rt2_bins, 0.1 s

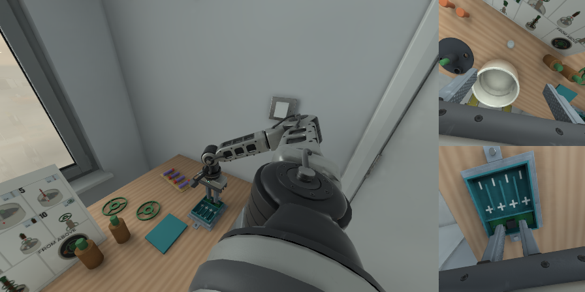R 281 -473 849, 0 0 -100, 99 -17 0, 25. L 494 15 1061, 0 0 -100, 15 -99 0, 110. Base. Camera 77 -83 1333, 36 -80 -48, -91 -41 0

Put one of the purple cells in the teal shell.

0 137 126 133 128 128 108 197 128 128 128 128 128 128 0 128 128 128
